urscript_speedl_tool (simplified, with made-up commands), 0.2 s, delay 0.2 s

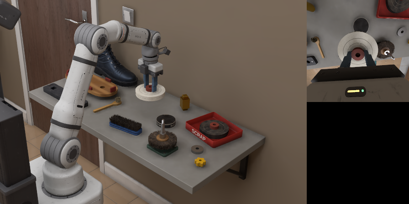R -5 963 1884, 0 100 0, 66 0 -75, 39. Base. Camera 1169, 0 48 88, 100 -1 0

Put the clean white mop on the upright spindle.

speedl(in_tool([-0.092, 0.217, 0.001, 0.02, 0.01, 0.12]), a=5)
rq_move(187)
set_base([0.000, 0.000, 0.00])
